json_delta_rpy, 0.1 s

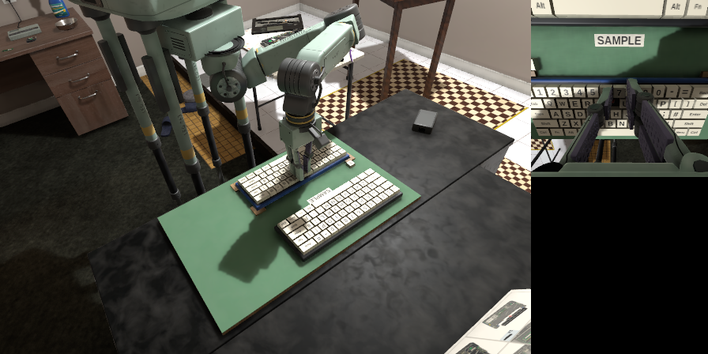R 579 -120 56, 0 0 -100, -29 -96 0, 20. Base. Camera 950 -620 635, -51 51 -69, 77 63 -10

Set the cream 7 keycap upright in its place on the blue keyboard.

{"arm": {"grip": 0.26}}
